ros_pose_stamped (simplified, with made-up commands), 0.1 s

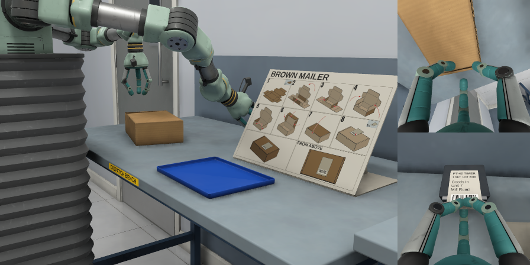R 756 -255 885, 84 7 -53, -19 -88 -43, 1, tips 0 -7 146, 7 2 146, -9 5 146. L 477 125 969, 3 0 -100, -100 1 -3, 37, tips 0 27 147, 23 -13 146, -23 -13 146. Base. Camera -191 -1328 1125, 54 82 -20, 84 -55 0
right_pose: {position: {x: 0.7564, y: -0.2554, z: 0.8853}, orientation: {x: -0.855, y: 0.191, z: -0.460, w: 0.146}}
right_gripper: {position: 0.0007}
right_thumb: {thumb_x: 0.0000, thumb_y: -0.0073, thumb_z: 0.1460}
right_index: {index_x: 0.0069, index_y: 0.0017, index_z: 0.1463}
right_middle: {middle_x: -0.0094, middle_y: 0.0053, middle_z: 0.1464}
left_pose: {position: {x: 0.4770, y: 0.1247, z: 0.9686}, orientation: {x: -0.703, y: 0.711, z: -0.011, w: 0.014}}
left_gripper: {position: 0.0374}
left_thumb: {thumb_x: 0.0000, thumb_y: 0.0267, thumb_z: 0.1465}
left_index: {index_x: 0.0232, index_y: -0.0135, index_z: 0.1465}
left_middle: {middle_x: -0.0229, middle_y: -0.0135, middle_z: 0.1462}
base: {forward: 0.0000, left: 0.0000, turn_left: 0.000}

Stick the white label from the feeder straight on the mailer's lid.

right_pose: {position: {x: 0.7562, y: -0.2552, z: 0.8820}, orientation: {x: -0.857, y: 0.191, z: -0.456, w: 0.146}}
right_gripper: {position: 0.0008}
right_thumb: {thumb_x: 0.0000, thumb_y: 0.0038, thumb_z: 0.1403}
right_index: {index_x: -0.0103, index_y: -0.0064, index_z: 0.1350}
right_middle: {middle_x: 0.0075, middle_y: -0.0047, middle_z: 0.1352}
left_pose: {position: {x: 0.4773, y: 0.1245, z: 0.9684}, orientation: {x: -0.703, y: 0.711, z: -0.011, w: 0.013}}
left_gripper: {position: 0.0383}
left_index: {index_x: 0.0239, index_y: -0.0134, index_z: 0.1463}
left_middle: {middle_x: -0.0231, middle_y: -0.0137, middle_z: 0.1463}
base: {forward: 0.0001, left: -0.0001, turn_left: 0.000}
